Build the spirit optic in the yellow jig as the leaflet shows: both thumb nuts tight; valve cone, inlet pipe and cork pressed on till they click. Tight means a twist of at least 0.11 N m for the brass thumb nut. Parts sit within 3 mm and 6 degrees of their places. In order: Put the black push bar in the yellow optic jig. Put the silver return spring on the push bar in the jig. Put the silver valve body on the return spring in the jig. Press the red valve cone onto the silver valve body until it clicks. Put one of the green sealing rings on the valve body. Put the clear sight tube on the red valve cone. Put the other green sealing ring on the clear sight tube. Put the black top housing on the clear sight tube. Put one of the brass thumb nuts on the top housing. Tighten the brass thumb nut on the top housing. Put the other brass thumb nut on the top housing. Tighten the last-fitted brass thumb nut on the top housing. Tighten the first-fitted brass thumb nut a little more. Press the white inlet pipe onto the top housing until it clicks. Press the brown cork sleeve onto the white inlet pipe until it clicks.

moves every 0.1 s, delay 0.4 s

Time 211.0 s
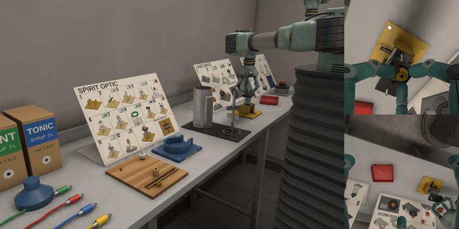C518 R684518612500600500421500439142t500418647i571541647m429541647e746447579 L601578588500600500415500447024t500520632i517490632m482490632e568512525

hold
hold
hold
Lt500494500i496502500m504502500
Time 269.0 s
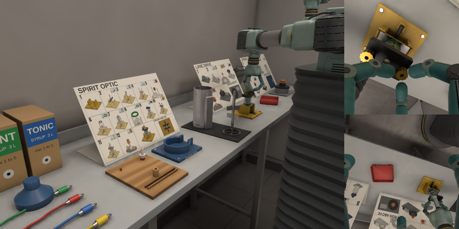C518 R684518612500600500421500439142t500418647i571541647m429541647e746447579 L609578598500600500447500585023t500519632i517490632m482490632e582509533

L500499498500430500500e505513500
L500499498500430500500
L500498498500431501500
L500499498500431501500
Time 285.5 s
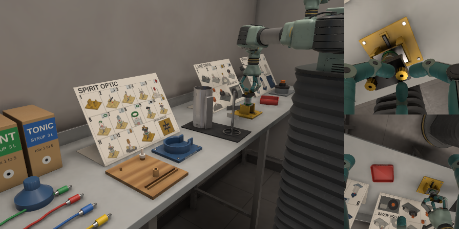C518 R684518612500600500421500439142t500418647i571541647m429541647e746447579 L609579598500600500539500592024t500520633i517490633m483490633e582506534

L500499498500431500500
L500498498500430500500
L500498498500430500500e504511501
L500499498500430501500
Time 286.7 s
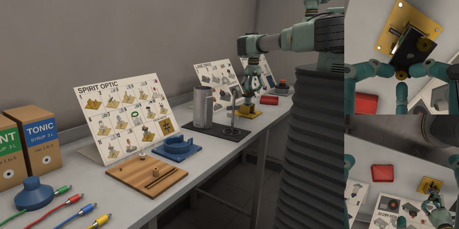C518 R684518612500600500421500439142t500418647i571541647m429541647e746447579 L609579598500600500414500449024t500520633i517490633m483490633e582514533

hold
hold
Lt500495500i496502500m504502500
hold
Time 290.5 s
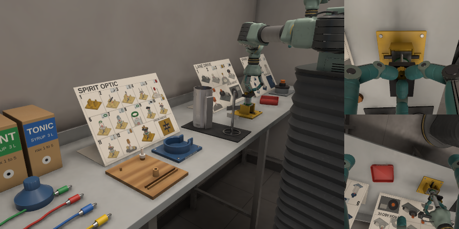C518 R684518612500600500421500439142t500418647i571541647m429541647e746446579 L609578598500600499588500452012t500514632i512492632m487495633e584501535

Lt500495498i494507495m510501494
hold
Lt500494497i493508494m512501493
hold
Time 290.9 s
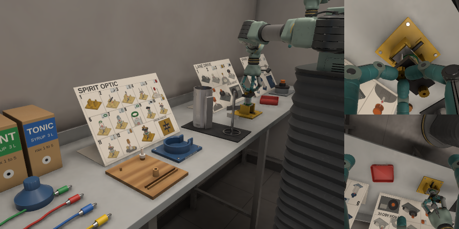C518 R684518612500600500421500439142t500418647i571541647m429541647e746447579 L609578598500600500547500412012t500514632i512492632m487495633e585500535

Lt500495497i494507495m509502494
Lt500498499i498502498m503501498
Lt500501500i501500500m499500500
Lt500503500i502499500m498499500
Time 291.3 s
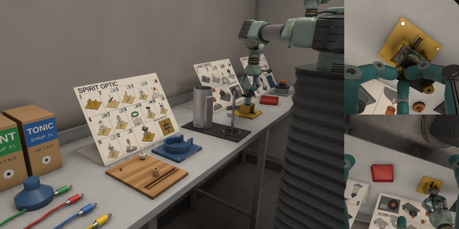C518 R684518612500600500421500439142t500418647i571541647m429541647e746446579 L609578598500600499540500408012t500514632i512492632m487495633e585500535

Lt500504500i503498500m497498500
Lt500505500i504497500m495497500
Lt500504500i504498500m496496500
Lt500503500
hold
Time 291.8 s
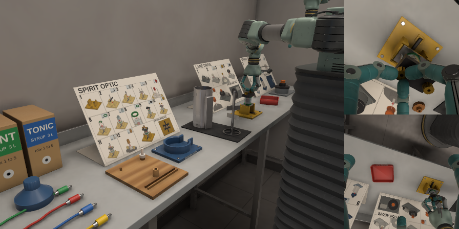C518 R684518612500600500421500439142t500418647i571541647m429541647e746446579 L609579598500600499540500408014t500515632i513492632m486495632e585500535

Lm500499500
L500499498500498500500i501500500
L500499498500486500500
L500499498500470500500
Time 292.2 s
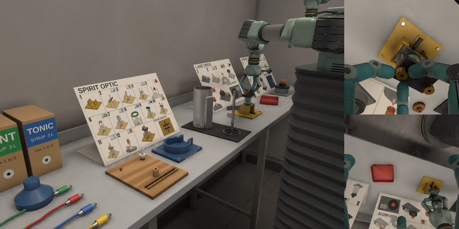C518 R684518612500600500421500439142t500418647i571541647m429541647e746446579 L609579598500600499540500408024t500520632i517490632m482491633e585500535

Re497500502 L500499498501451500500e500509500
L500499497501439500500
L500500497501431500500
L500500497500429500500
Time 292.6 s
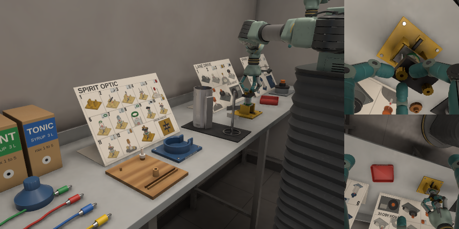C518 R684518612500600500421500439142t500418647i571541647m429541647e746446579 L609579598500600499553500415025t500521632i518490632m482490633e585500535

L500500498500428500500
L500499498500428500500
L500499498501428500500
L500500498501428500500
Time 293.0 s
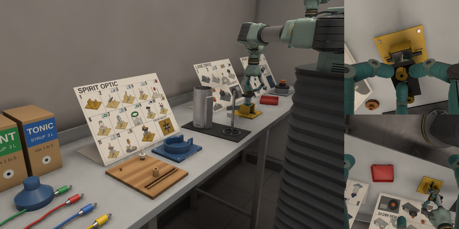C518 R684518612500600500421500439142t500418647i571541647m429541647e746446579 L609579598500600499599500488025t500521632i518490632m482490633e584502534

L499500498501428500500
L500500498500429500500
L500499498500437500500
L500499498500449500500e502510499
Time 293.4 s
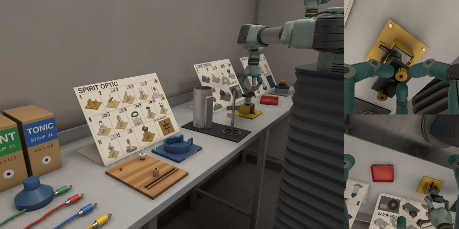C518 R684518612500600500421500439142t500418647i571541647m429541647e746446579 L609579598500600500573500569025t500521632i518490632m482490633e583504534

L500499498500468500500
hold
hold
hold
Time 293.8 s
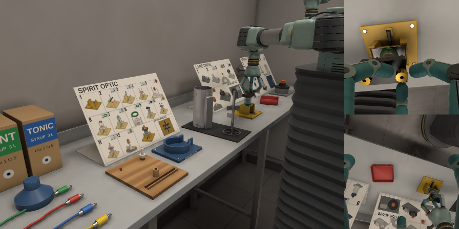C518 R684518612500600500421500439142t500418647i571541647m429541647e746446579 L609580598500600500509500600025t500521632i518490632m482490633e583506534

hold
Lt500495500i496502500m505502500
hold
Lt500495500i496502500
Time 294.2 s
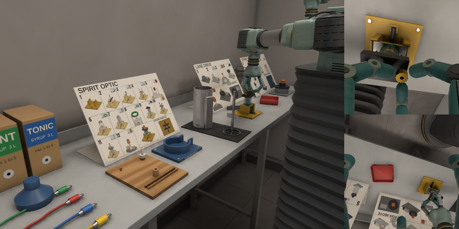C518 R684518612500600500421500439142t500418647i571541647m429541647e746446579 L609580598500600500501500600025t500521632i518490632m482490633e583508534

Lt500496500i496503500m504502500
Lt500501500i500501500m501500500
Lt500498498i496502497m505503497
Lt500495496i493504494m508505494
Lt500493495i490505493m510506492
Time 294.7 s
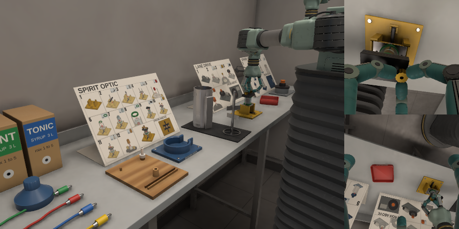C518 R684518612500600500421500439142t500418647i571541647m429541647e746446579 L609580598500600500501500600015t500515633i513492633m487492633e583508534

L500498498501504500500
L500498498501512500500t500493496i490505494m510506493
L500498498500522500500
L500498498500531500500i490506494
L500498498500537500500t500492496m512505493
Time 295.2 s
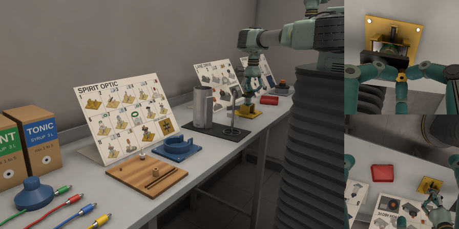C518 R684518612500600500421500439142t500418647i571541647m429541647e746446579 L609580598500600500502500600012t500515631i512493631m488493632e583508534

L500498498500540500500t500492495i491508493m513505492
L501499498500538500500t500491494i490510491m515505490
L500499498500532500500
L500499498500523500500
